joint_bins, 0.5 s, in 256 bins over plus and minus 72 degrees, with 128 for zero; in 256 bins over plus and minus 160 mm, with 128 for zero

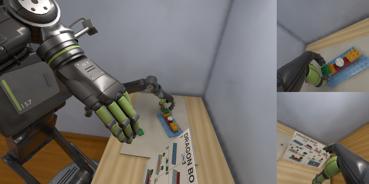R joints 107 27 -72 106 -105 103 -105, 464 -58 438, 0 0 -100, 100 0 0, 96, tips 15 -12 123, 21 106 124, 4 106 125, -13 107 122, -28 104 102. L joints 13 30 9 98 9 -83 33, 487 460 84, 1 -2 -100, -77 -64 1, 40, tips 15 -19 124, 24 -74 125, 7 -74 125, -10 -41 57, -22 -41 51. Torso joints 443. Base. Camera 611 -230 648, -35 77 -54, 91 41 -1

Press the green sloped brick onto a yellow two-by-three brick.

128 128 128 128 128 128 128 255 128 128 128 128 128 128 128 128 128 128 128 128 128 128 128 116 140 133 144 170 134 87 118 128 127 128 128 128 128 128 129 128 128 128 132 128 128 132 128 128 128 128
